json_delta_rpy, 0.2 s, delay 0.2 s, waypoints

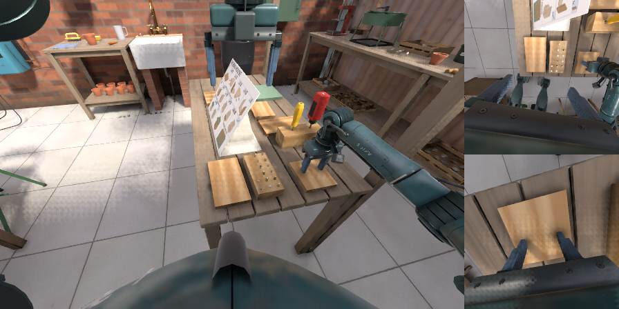R 522 -297 35, 0 1 -100, -20 98 1, 60. L 485 -20 368, 0 0 -100, 0 -100 0, 110. Base. Head 0 44. Camera 111 0 502, 72 0 -69, 0 -100 0

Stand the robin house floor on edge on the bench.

{"right": {"position": {"x": -1.2, "y": 0.3, "z": -21.3}, "rotation": {"roll": -0.1, "pitch": -0.3, "yaw": 0.0}}, "left": {"position": {"x": 0.1, "y": 0.0, "z": -0.3}}, "base": {"forward": 0.0, "left": -0.1, "turn_left": 0.0}}
